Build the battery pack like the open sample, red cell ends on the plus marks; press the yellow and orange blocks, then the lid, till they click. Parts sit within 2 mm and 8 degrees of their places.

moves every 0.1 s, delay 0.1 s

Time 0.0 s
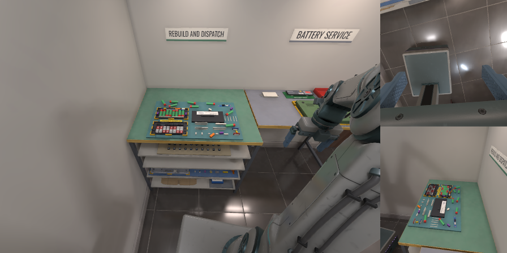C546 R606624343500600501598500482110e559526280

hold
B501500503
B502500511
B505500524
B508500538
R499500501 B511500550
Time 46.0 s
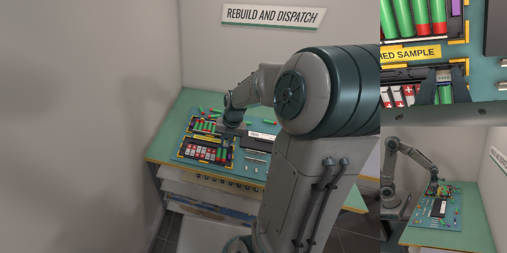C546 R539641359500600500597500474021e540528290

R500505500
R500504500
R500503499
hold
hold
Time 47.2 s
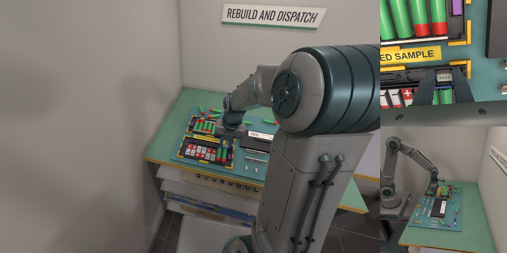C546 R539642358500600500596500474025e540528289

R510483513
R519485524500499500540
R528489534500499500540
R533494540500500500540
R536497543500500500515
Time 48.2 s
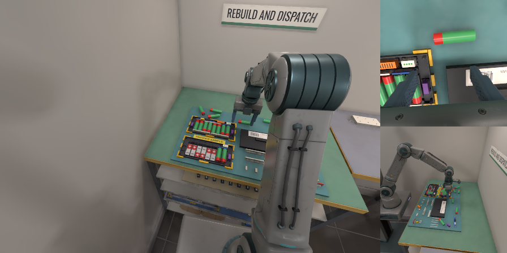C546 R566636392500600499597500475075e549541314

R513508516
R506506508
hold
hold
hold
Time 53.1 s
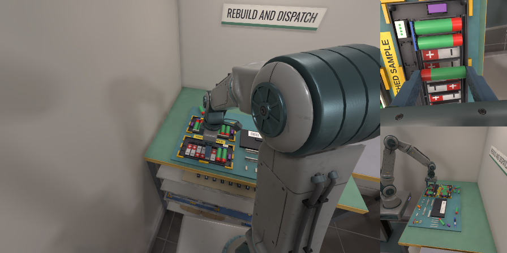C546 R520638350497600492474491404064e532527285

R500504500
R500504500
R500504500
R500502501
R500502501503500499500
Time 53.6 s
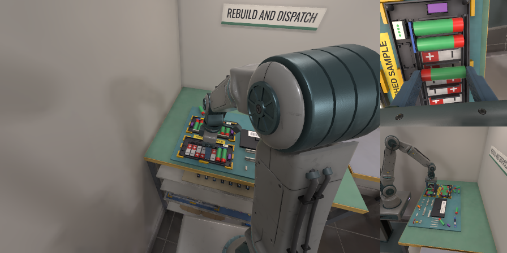C546 R520640350497600492475491404064e531528286

R500502501507500498500
R500503499508500498500
R500504499
R501505500
R500506500
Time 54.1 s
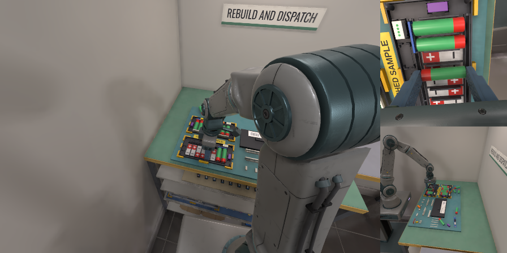C546 R520642350499600500474500403064e531527283

R500506500
hold
hold
R500502500
R500500500500500500510
R500500500500500500508
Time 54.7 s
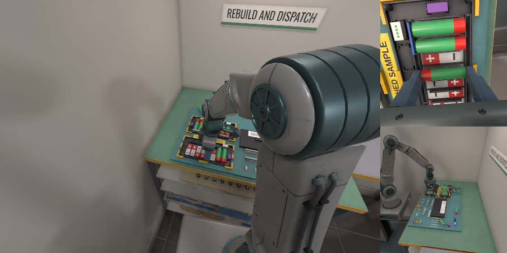C546 R520642350499600500474500403074e531527283

hold
hold
R500498500
R500493500
R501486499
R506478497501502502500
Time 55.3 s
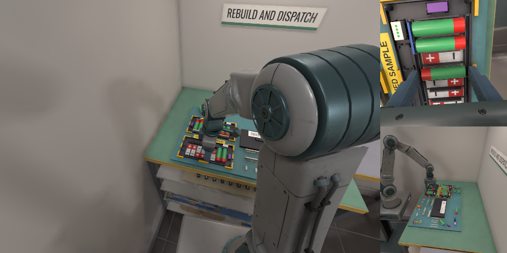C546 R520640350499600500474500403072e532526282

R514471493502505505474
R530468486503511509500
R544470481505516513500
R553475476507519516500
R556480475508520516500e534499445
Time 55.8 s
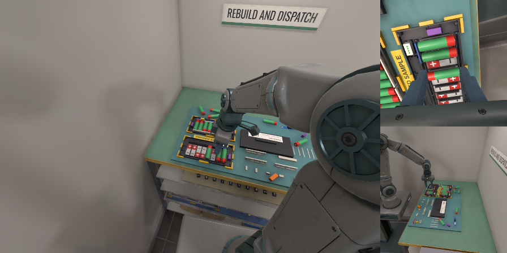C546 R536625342483598509455501411046e546522262

R557485474509520516500
R558489474511520515500
R559492474512521514500
R557493475513521513500
R550496478512518511500e513511462
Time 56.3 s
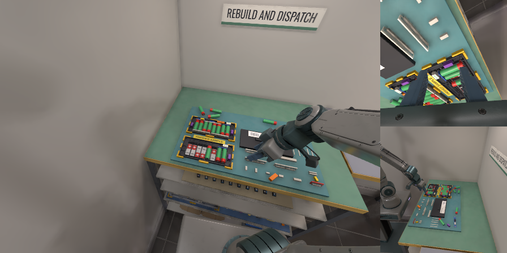C546 R563620331467588534429500430046e558526236

R542498481510515508500e512511469
R530500487507511505500
R519501493504507503500
R508501497502503501500
hold
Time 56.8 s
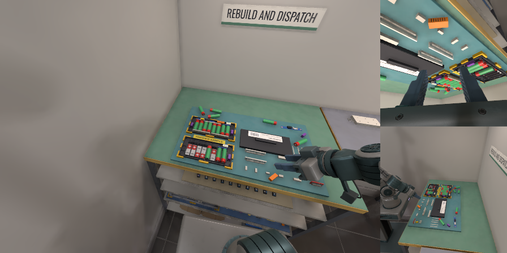C546 R579619323466578553416500446046e562529226

hold
hold
hold
R500502500
R500509500e500508501
R500517500e500517501
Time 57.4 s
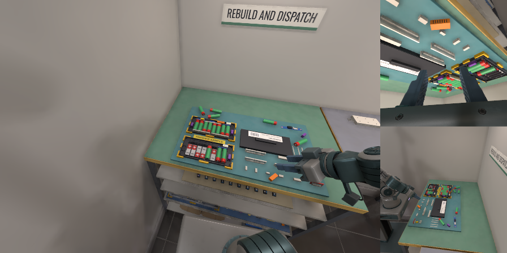C546 R579620323466578553416500446046e562530226

R500525500e501523502
R500526500e502522503
R500525500e502521502
R500521500e501521501
R500520500e500521500
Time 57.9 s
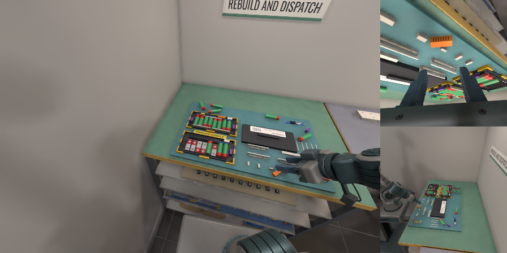C546 R579621323466578553416500446046e563529227

R500515500e498522497
Re497516496
hold
hold
hold
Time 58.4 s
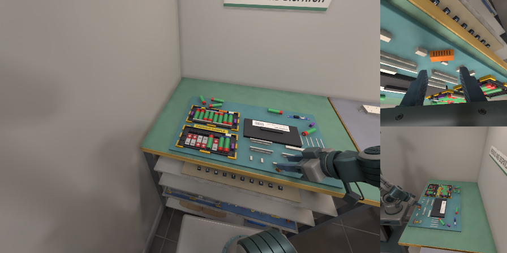C546 R579619323466578553416500446046e562529226

hold
hold
R500502500
R500504500
R500506500
R500507500
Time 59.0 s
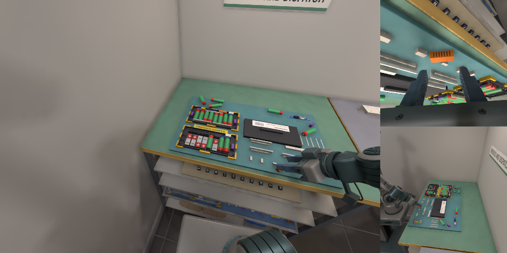C546 R579620323466578553416500446046e562529227

R500507500
R500506500
R500506500500501501500
R500506500
R500505500
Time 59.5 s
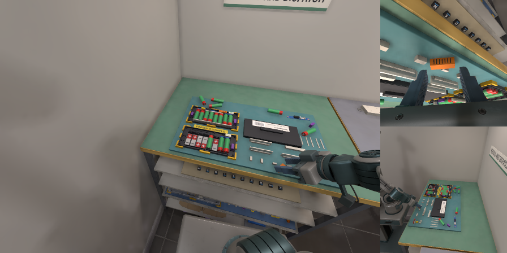C546 R579624323466578553415499447046e564529228

R500504500
hold
hold
R500500500500500500484
hold
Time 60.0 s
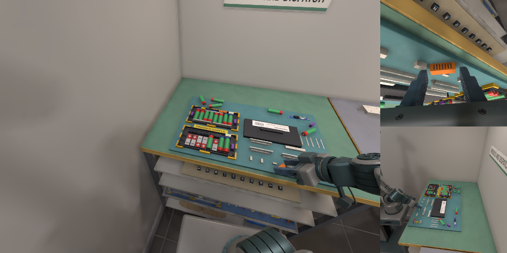C546 R579625323466578553415500447046e564529229

hold
hold
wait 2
R500496500
R500491500
R500485500
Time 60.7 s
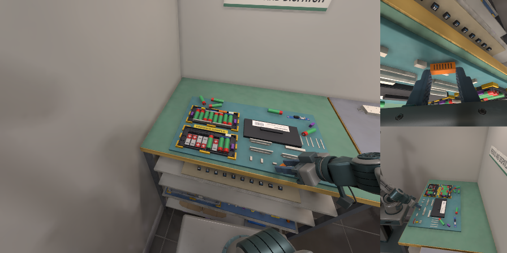C546 R579623323466578553415500447035e563529228

R501482502499499499500
R503483513494496496500
R506487527488493492500
R509493542482489486500
R510495551478486482500
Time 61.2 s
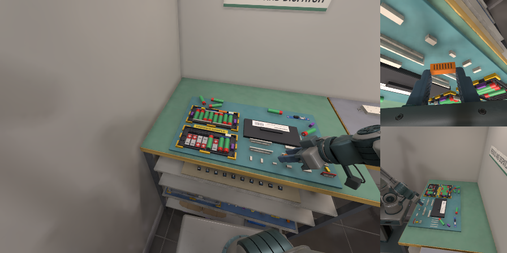C546 R582616333471588538420500440035e556524245

R512498557476485479500
R512500560477485477500
R513503559478485476500e457523599
R513504559480484474500e459533590
R512506560481484473500e463540580
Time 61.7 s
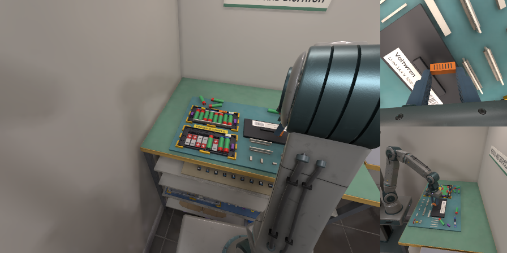C546 R588617365510599493442500419035e536531296

R512507558483485473500e468545569
R511510551486487475500
R509512542489488479500
R506511528494492486500
R504510515497495492500
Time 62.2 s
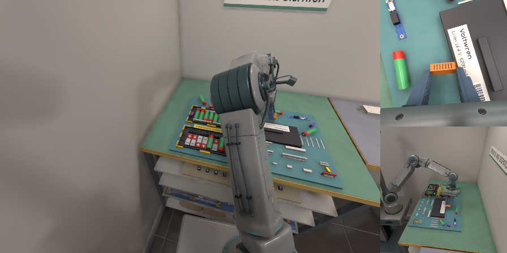C546 R592622385544587479458499409035e524551322

R502506505
hold
hold
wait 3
R500502500
R500504500500500499500
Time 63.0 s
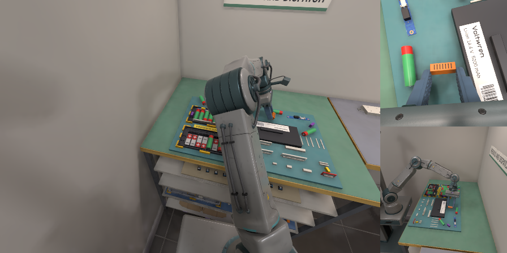C546 R593624387547586479460500409035e523553324

R501506500
R500506500
R500506500
R500506500
hold
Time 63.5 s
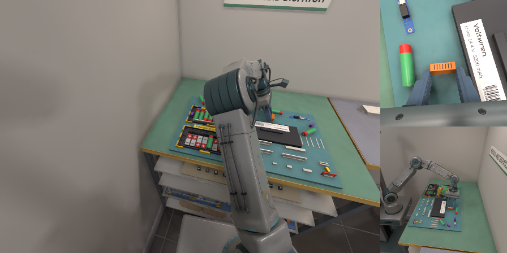C546 R593626387548586479460500408035e523554325

hold
R500500500
hold
hold
R500500500500501500510
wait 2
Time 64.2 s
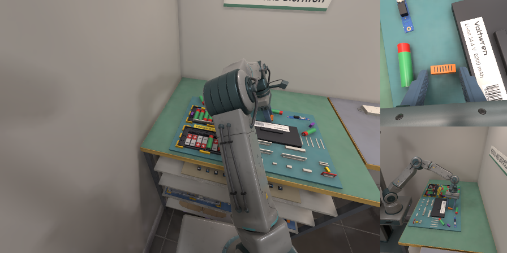C546 R593627387547586479459500409045e523554325

hold
R500498500
R500493500
R500488499500497501500
R501488499501489504500
R501491499502479507477
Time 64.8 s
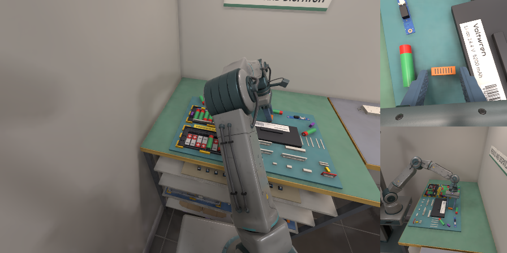C546 R593624387547587482464500407045e524551322

R502494499502470511500
R501496499501463513500
R502497499500460514500
R501498498498459514500
R501499499496459514500
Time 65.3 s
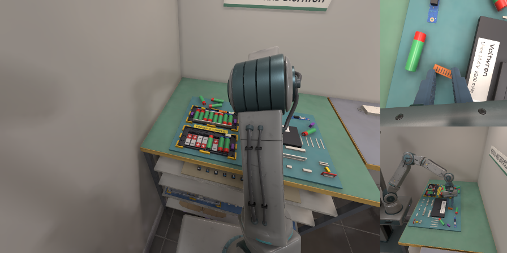C546 R593621386533594506518500402022e537537308

R501499499494458514500
R501499499492459513500
R502499499490460511500
R501500499490465508500
R501501499492471506500
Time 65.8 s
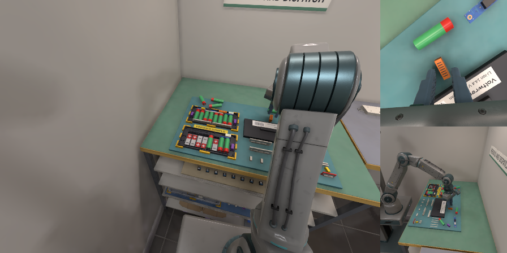C546 R594621386505600505581499442022e551537308

R500501499494480504500
R500501499496487502500
R500500500498494501500
R500500500
hold
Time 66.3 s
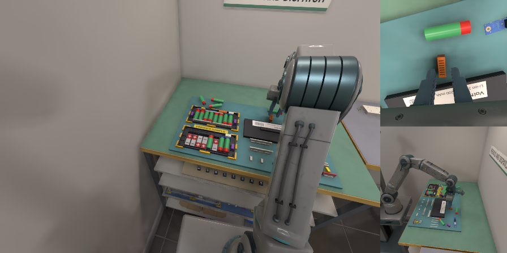C546 R594621385500600500592500460022e554539311

hold
hold
R499505500500501500500
R499509500500502500500
R499512500500503500500
R499511500
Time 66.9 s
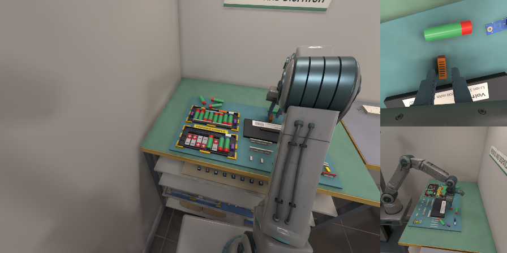C546 R594624385500600500591500458022e554540311

R499508500
R499505501
hold
hold
R500499500500500500486
